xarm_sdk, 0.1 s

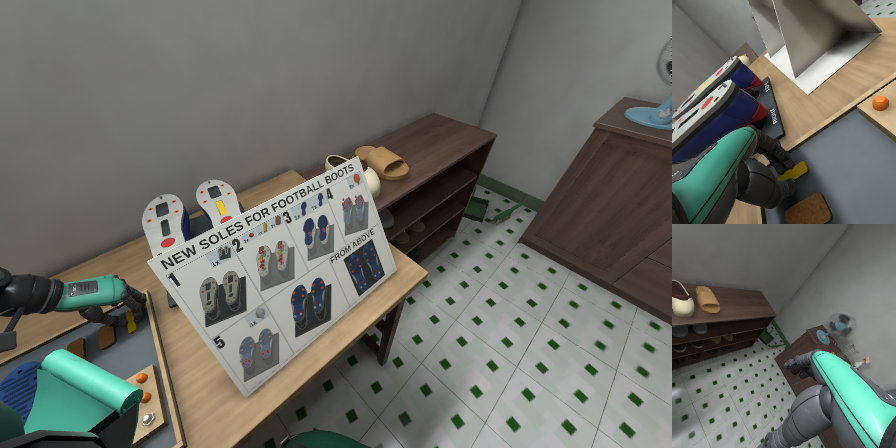R 480 -335 551, 0 0 -100, 100 0 0, 96, tips 15 -12 123, 21 106 124, 4 106 125, -13 107 122, -28 104 102. L 210 563 25, -2 1 -100, -84 54 2, 10, tips 15 -34 125, 24 -59 126, 6 -60 125, -10 -40 62, -21 -40 56. Base. Head 20 39. Camera 126 29 557, 66 27 -70, 34 -94 -4
right.set_servo_cartesian([480.4, -334.8, 551.0, -179.8, -0.1, 90.1])
right.set_gripper_position(850)
right.move_thumb(14.9, -12.0, 123.1)
right.move_index(21.1, 105.6, 124.2)
right.move_middle(4.0, 106.3, 125.3)
right.move_ring(-12.5, 106.7, 121.6)
right.move_little(-28.1, 104.4, 102.2)
left.set_servo_cartesian([209.7, 563.2, 24.7, 178.8, -0.2, -122.8])
left.set_gripper_position(90)
left.move_thumb(15.1, -34.4, 124.9)
left.move_index(23.7, -59.1, 126.0)
left.move_middle(6.1, -59.8, 125.2)
left.move_ring(-9.6, -40.1, 61.9)
left.move_little(-20.8, -39.6, 55.6)
base.move(0.0, 0.0, 0.0)
head.move(20.0, 39.0)

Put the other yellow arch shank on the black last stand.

right.set_servo_cartesian([480.5, -334.8, 551.0, -179.8, -0.1, 90.1])
left.set_servo_cartesian([209.7, 563.2, 27.4, 178.8, -0.3, -122.8])
left.set_gripper_position(0)
left.move_thumb(17.1, -50.8, 119.9)
left.move_index(21.9, -49.9, 123.1)
left.move_middle(5.5, -52.6, 122.4)
left.move_ring(-9.6, -40.1, 58.9)
left.move_little(-20.8, -39.6, 53.6)
